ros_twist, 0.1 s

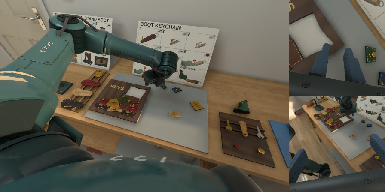R 300 -248 373, 20 91 -36, 98 -20 3, 110. L 515 272 91, 29 46 -84, 84 -54 0, 25. Base. Head 32 47. Camera 96 43 507, 58 36 -73, 53 -85 0

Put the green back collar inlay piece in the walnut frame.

right_twist: {linear: {x: 0.000, y: 0.000, z: 0.000}, angular: {x: 0.00, y: 0.00, z: 0.00}}
right_gripper: {position: 0.110}
left_twist: {linear: {x: 0.175, y: -0.144, z: -0.002}, angular: {x: -0.01, y: 0.01, z: 0.34}}
left_gripper: {position: 0.025}
cmd_vel: {linear: {x: 0.000, y: 0.000}, angular: {z: 0.00}}
head: {pan: 0.00, tilt: 0.00}
